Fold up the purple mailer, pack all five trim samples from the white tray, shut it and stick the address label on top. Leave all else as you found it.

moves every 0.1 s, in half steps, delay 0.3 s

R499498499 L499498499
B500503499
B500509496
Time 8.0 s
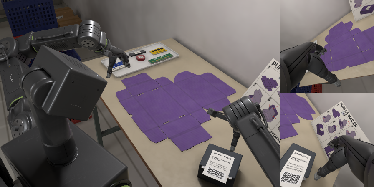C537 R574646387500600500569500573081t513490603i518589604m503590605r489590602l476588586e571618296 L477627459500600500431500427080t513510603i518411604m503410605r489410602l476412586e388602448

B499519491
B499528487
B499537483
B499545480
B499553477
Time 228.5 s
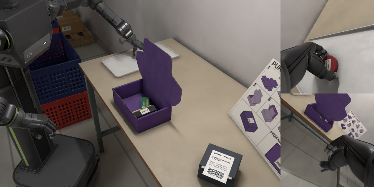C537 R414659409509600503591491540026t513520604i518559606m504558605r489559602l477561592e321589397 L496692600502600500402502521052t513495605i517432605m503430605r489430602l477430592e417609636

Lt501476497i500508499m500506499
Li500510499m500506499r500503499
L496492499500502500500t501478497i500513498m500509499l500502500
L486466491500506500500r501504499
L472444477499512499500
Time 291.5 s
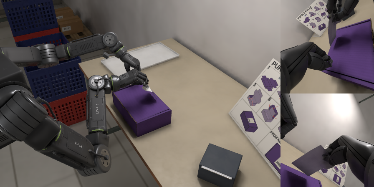C537 R501650472576562522559421518000t512537603i518543605m503544606r491538600l477540592e457669387 L492664498504599487407508536000t512464604i518457606m503458605r490458602l477456592e398632498

hold
hold
hold
R499500496
R499500496
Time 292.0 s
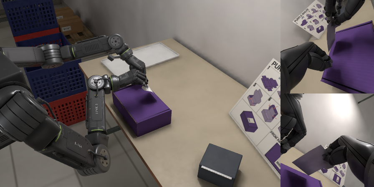C537 R501650472576562522559421517000t512537603i518543605m503544606r491538600l477540592e457669387 L494664496504599488408508537000t512464604i518457606m503458605r490458602l477456592e400631498

hold
R500498497
hold
hold
hold
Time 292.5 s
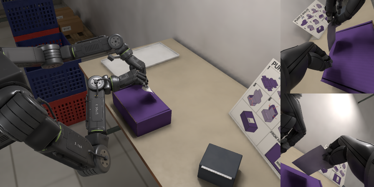C537 R501650472576562522559421517000t512537603i518543605m503544606r491538600l477540592e457669387 L494664496504599488408508537000t512464604i518457606m503458605r490458602l477456592e400631498

R493502501493506496500e480504517
R487504504485512493500t505526486e463506528
R487504504485512493500e464506526
hold
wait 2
R500510497
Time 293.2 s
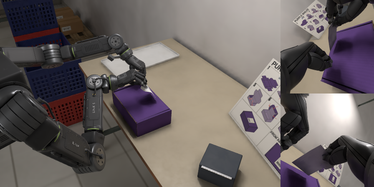C537 R500651472579560513557420520000t512536603i518543605m503544606r491538600l477540592e452670390 L494664497504599488408508537000t512464604i518457606m503458605r490458602l477456592e400631498

R497520497e482508495
R486530491e462516490
R472536485e445522484
R462544481e431524478
R459552478e424524476 L499498493t500496499i499503499
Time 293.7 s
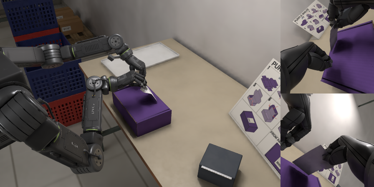C537 R500654472579560512557420520000t512537603i518543605m503544606r491538600l477540592e449671389 L494665496504599488408508537000t512464604i518457606m503458605r490458602l477456592e400631498

R462556478e437518472 L506500475
R464560480 L515504455
R471554481 L521506438
R476546484 L524510432
R485530490 L522514431
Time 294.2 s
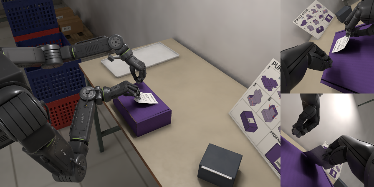C537 R491665468579560513557420520000t512536603i518543605m503544606r491538600l477540592e435676383 L495665493504599488408508537000t512465604i518457606m503458605r490458602l477456592e400632497

R490520493t504523487i497478487m501485491 L521520435
Rt503521488i497477487m501483490 L521526441
L518532449
Rt503523488i497478488m501485492r500496498 L513534459
L507532473
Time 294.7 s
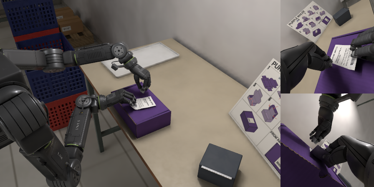C537 R488671466579560513557420520000t513538603i518544605m504545606r490541601l477540592e433677380 L500668479504599488407508537000t512464604i518457606m503458605r490458602l477456592e404634491

L504528485
L500526492
Rt503524487m502488493r501496498 Lt501493498i499505498
L500524494499500501500t502487495i499508497m500502499
Lt503485494i499509496m500503499
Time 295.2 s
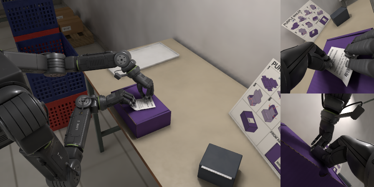C537 R488671466579560513557420520000t513537603i518543605m502543606r489540601l477540592e433677380 L502673474505599488408509537000t511464604i518457606m503459604r490458602l477456592e406637488

hold
hold
L500510497
Rr501495498 L497496500500500500500
L487486510
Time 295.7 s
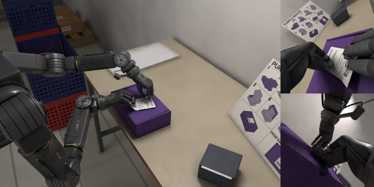C537 R488671466579560512557420520000t513537603i518543605m504544606r490540601l477540592e433677381 L502674474505599488408509537000t511463604i517458605m503459604r490458602l477456592e406637487

L473476524500498500500
L451478547500496500500e454502545
Rt502524487r502494497 L437490561499496501500e443506550
L450512549499496501500e453510535
L473526526
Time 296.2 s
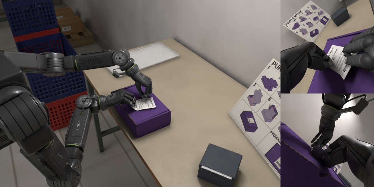C537 R488671466579560512557420520000t513537603i518543605m504543606r490539601l477540592e433677381 L499671478505599488407509536000t511462604i517457605m503458605r490458602l477456592e402637492

Rr500495497 L493530507
L499526501t503491497i500507498m501503499
L497520500t501498499i500503499m500500501
Lt502493497i499507497m500501500
Rm500489494r501495497 Lt502489496i499509497m500502500
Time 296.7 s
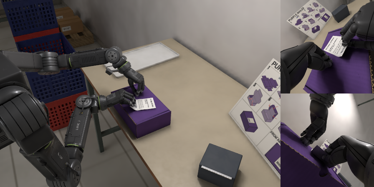C537 R488671466579560512557420520000t513536603i518543605m504543605r490538600l477540592e433677380 L493674484505599488407509534000t511462604i518457606m503459604r490458602l477456592e396639496

Lt503487495i499509497m501503500
hold
Rm502490494r502494496 Lt503489496
R503496500
R506492500 Li499508497
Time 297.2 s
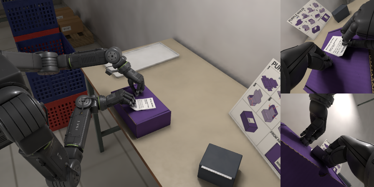C537 R488671466579560513557420520000t513536603i518543605m502543605r490538600l477540592e433677381 L492674484505599488407509535000t512462604i518458605m504459604r490458602l477456592e396639496

R506488500t501524487m503492496r500498498 Lt502490496m500502500
R506486500 Li499507497
R506486500m502491495r499500499 Lt502491497i499506498
R506486500
R506486500t502524487m500489494r499504502
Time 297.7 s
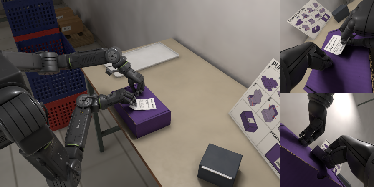C537 R489669466579560512557420520000t513536603i518543605m504543606r492537599l477540592e434677381 L493674484505599488407509535000t512462604i519458605m504459604r490458602l477456592e396639496

R506486500 Lt502493497i498505498
R506488500
R506488500
R506486500 Lt502488496i499509497m500503500
R508486500 Lt502487495
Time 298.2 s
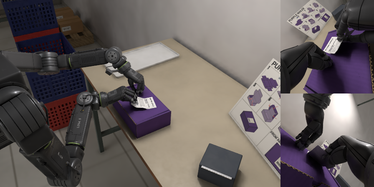C537 R490667466579560512557420520000t513536603i518543605m504543606r490540600l477540592e434677382 L492674484505599488407509535000t512462604i518457606m504459604r490458602l477456592e396639496

R508486500
R510488502 Lt502492497i499507498m500502500
R508490503
R507490502
R507490502
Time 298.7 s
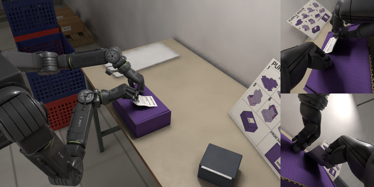C537 R492664466579560513557420520000t512536603i518543605m504544606r490540600l477540592e435676383 L492674484505599488407509535000t512461604i518457606m503459604r490458602l477456592e396639496

R507488502
R508488503
R510488502
R510488502
R508488500
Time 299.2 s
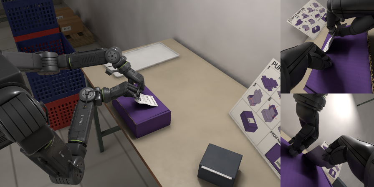C537 R493661467579560513557420520000t512536603i518543605m504544606r490540600l477540592e436676384 L492674484505599488407509535000t511461604i517457606m503459604r490458602l477456592e396639496

R507488502
R507488502t502523488m500488493
R507488502
R507488502
R506488503
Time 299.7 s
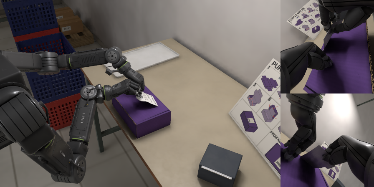C537 R495659467579560513557420520000t512536603i518543605m504544606r490540600l477540592e437675385 L492674484505599488407509535000t511461604i517457606m503459604r490458602l477456592e396639496

R507488504m499487492
R508488503
R508488503
R507488502m502489493
R507488502
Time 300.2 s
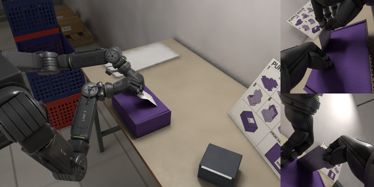C537 R496656468579560512557420520000t512536603i518543605m502543606r490540600l477540592e438675387 L492674484505599488407509535000t511461604i517457606m503459604r490458602l477456592e396639496

R507488502e513496504
R506488503e517494503
R506486503e518494505
R506486503e515496504
R504486501
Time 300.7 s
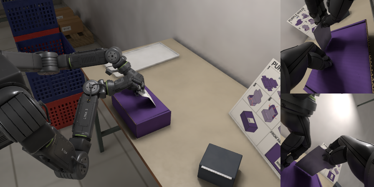C537 R498653468579560512557420520000t511536603i518543605m501543606r490540600l477540592e440674388 L492674484505599488407509535000t511462604i517457606m503459604r490458602l477456592e396639496

R506488503
R506488503
R506488503
R504486501
R504486501
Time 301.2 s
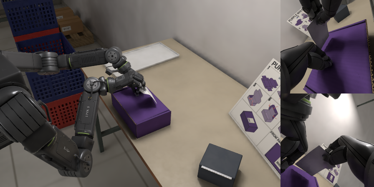C537 R499650469579560513557420520000t511536603i518543605m501543606r490540600l477540592e442673389 L492674484505599488407509535000t511462604i517457606m503459604r490458602l477456592e396639496

R504488501
hold
R501498501
hold
hold
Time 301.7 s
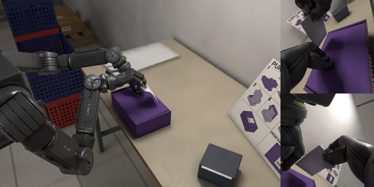C537 R500648469579560512557420520000t511536603i518543605m501543606r490540600l477540592e443673390 L492674484505599488407509535000t511462604i517457606m503459604r490458602l477456592e396639496

hold
hold
R501502501
Ri498478487m503488493
hold
R501500501
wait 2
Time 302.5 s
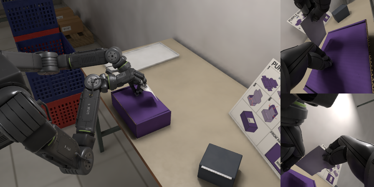C537 R500648469579560513557420520000t512536603i517543605m504543606r490540600l477540592e443673391 L492674484505599488407509535000t511462604i517457606m503459604r490458602l477456592e396639496

R500500500 L499510499500500500500
R500500500500498500500 L500496500
R500504500500490500500 L501474510
R499506499500480500500 L501452524t502493497i500506498
R497506497501474499500 L501446533t502494498i500505498m500502499
R497506497501470499500 L498458533500502500500
R499508499500472500500e542498451 L498476524t502492497i499505498
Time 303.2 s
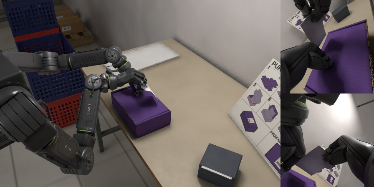C537 R500649470578560515557421522000t512536603i517543605m504543606r490540600l477540592e443673389 L493672485505599488407509535000t511462604i517458605m503458605r490458602l477456592e396638497

R500510500500474500500e554492453 Lt502493498i499504499
R501518499500482500500e543492464 L500496503
R497528497e519498473 Lt503492497
R486534491 Lt502495499i500504499m501501500
R473540484 Lt502498499i500502499
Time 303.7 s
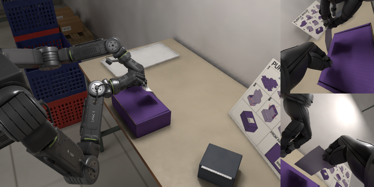C537 R500650471574560531551420533000t512536603i517543605m504543606r490540600l477540592e451673379 L493665491505599487407509535000t511463604i518458605m503458605r490458602l477456592e397634498

R464546480 Lt501499499m500501500
R459552478 Lt501499500i500501500m500501500
R462558478 Lt501497499
R464560480
R469556483 Lt501498499
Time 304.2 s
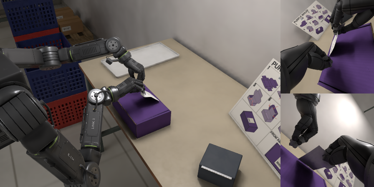C537 R496659468573560533550420534000t512536603i517542605m504543606r490540600l477540592e448675372 L493665491505599487407509535000t511464604i518459605m503458605r490458602l477456592e397634498

R475546485
R483528488
R490516493 Lt501497499m500501499
Rr500497499
hold
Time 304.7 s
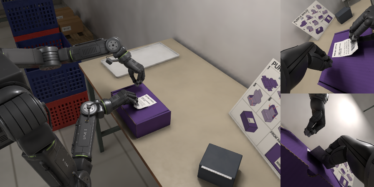C537 R489670464573559533550420534000t512536603i517543605m504543606r490541601l477540592e442677367 L493665491505599487407509535000t512464604i518457606m503458606r490458602l477456592e397634498

hold
hold
Ri498479488r501496498
hold
hold
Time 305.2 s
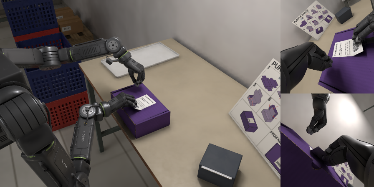C537 R488672464573560533550420534000t512536604i517542605m504543606r490541601l477540592e442677366 L493665491505599487407509535000t512464604i518457606m503458605r490458602l477456592e397634498

Rt503525487r501496498
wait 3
L518502461500500503500t500497499
L537504423500502503500
L545508400
L541514407500502500500
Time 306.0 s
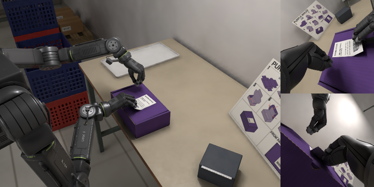C537 R488672464573560533550420534000t512535604i518542605m504543606r490541601l477540592e442677366 L494665490505599487407509535000t512464604i518457606m503458605r490458602l477456592e398634497

L528524437
Ri498480488m500489493r500495497 L515534463
L504536485
L500534494
Rm501490495r501495497 L499530499
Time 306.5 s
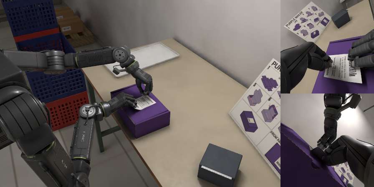C537 R488672464573560533550420534000t513535604i518542605m504543606r490541601l477540592e442677366 L502669473503599487407508536000t511464604i518457606m503458605r490458602l477456592e406635489

L497528500
L497526500t501494498i500503499m500501500
R500500500 Lt502488495i499507497m500503499
L497524500t502485494i499508496
Lt502487495i499507497
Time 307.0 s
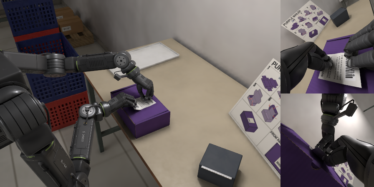C537 R488671464573559533550420534000t512535604i517542605m501542605r490539600l477540592e442676366 L502674472505599487407509537000t511463604i518457606m503459604r490458602l477456592e406637488

Li499505498
Rt502521490i499485492m502493496r501498499 Lt503489496m501502500
R497496500501502501500t501507498i500495498m501498499r500499500
R494494500501504501500t500499500i500501500m500501500r500501500l500501500
R494490500t500499500i500501500m500501500r500501500l500502500
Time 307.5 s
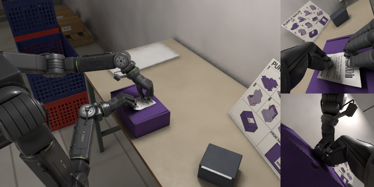C537 R488672464573560533550420534000t512534604i517542605m501542605r490539600l477540592e442677366 L502674472505599487407509537000t511461603i519460605m503459603r490459602l477456592e406637487

R496490501t500498500i500502500m500502500r500503500l500503500 Lt502490497
R494488500497500503500t500498500i500502500m500502500r499503500l500503500e504500504
R492488497496500507500t501495500i500506500m500507500r499507501l500507500 Lt502492497i498504498
R482490490496500510500t501488499i500512500m500511499r499512502l499515501 Lt501496499i499503499m500501501
R468492484494500511500t501487499m501511499r500510502l498513500
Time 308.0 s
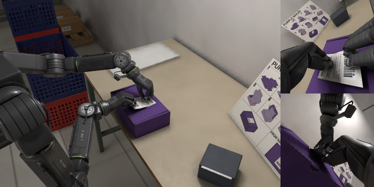C537 R488670464573560531551421533000t511531605i517544605m501544606r490541600l477542591e442677368 L502674472505599487407509537000t512461604i519459605m504459603r490459602l477456592e406637488

R452492477494500511500t500487499r501510501l500509500 Lt502492497i499505498
R441492471494500511500t499489499m502503500l500505500 Lt500495499i499504499
R431492464494500511500t498490499 Lt500497499i499504499m500498501
R437496466494500508500t499502500 Lt500496498i499505498m500499501
R456498478496500507500t499506501 Lt500497499
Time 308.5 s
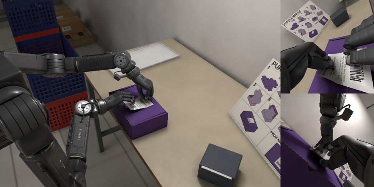C537 R481669460569567529557426536026t514518604i517556605m502557605r489555602l477557592e438678366 L502674472505599487407509536000t513461604i518457606m504461603r490458602l477456592e406637488

R478500488t500507501 Lt501493497i498508497m500500501
Lt501487495i498510496m500502500
Lt501489495m500501500
hold
Lt502491497i499509497
